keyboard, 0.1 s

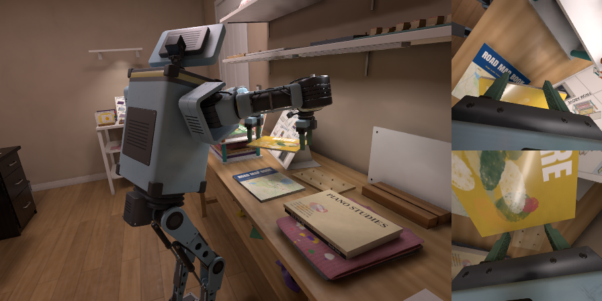R 338 364 1112, 3 100 -3, 61 0 79, 70. L 122 367 1280, -3 100 3, 61 -1 79, 70. Base. Camera 535, -2 31 95, 100 7 0

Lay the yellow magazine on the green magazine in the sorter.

R> x1
